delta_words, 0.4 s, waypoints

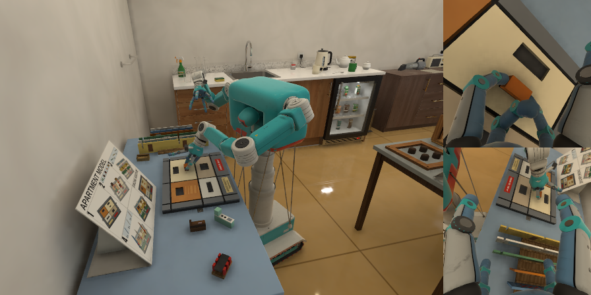R -132 437 1414, 11 61 -78, -95 30 9, 126, tips 0 -73 123, 72 0 123, 0 72 123, -72 0 123. L -193 642 1057, -51 84 -18, -83 -54 -12, 72, tips 0 102 102, 25 0 124, 0 17 79, -24 0 124. Base. Camera 681, -1 46 89, 100 2 0

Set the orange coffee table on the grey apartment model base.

R right 0 L right 4 down 6 near 1 tipaway 3 tipleft 8 close 1t500500500i489500496m500500500r511500496
